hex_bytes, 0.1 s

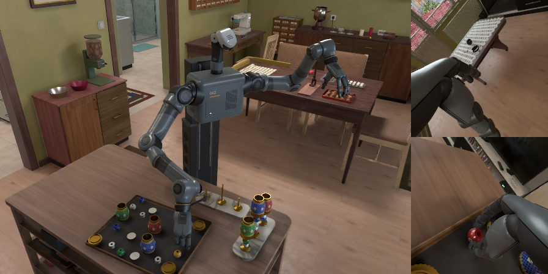R -59 995 908, 0 100 0, -3 0 -100, 11, tips 16 26 123, 25 64 125, 6 43 74, -13 40 66. L 652 575 1534, 0 100 0, -49 0 87, 96, tips 17 13 122, 29 -106 123, 6 -107 125, -18 -107 121. Camera 1020, 1 49 87, 100 -2 0

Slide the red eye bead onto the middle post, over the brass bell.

8028017F5800800800FFF800800800800800800800800800800800800800800800800800800000800800800800800800800800800800800800
